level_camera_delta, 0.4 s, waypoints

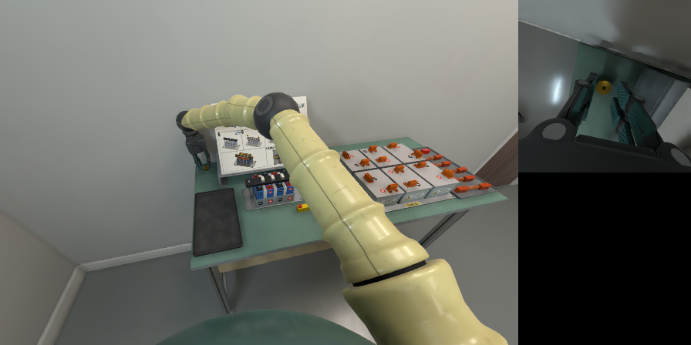R -276 584 753, 12 99 3, 97 -12 23, 32. Base. Camera 627, 0 65 76, 100 0 0

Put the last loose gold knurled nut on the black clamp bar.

R500519501500501501500
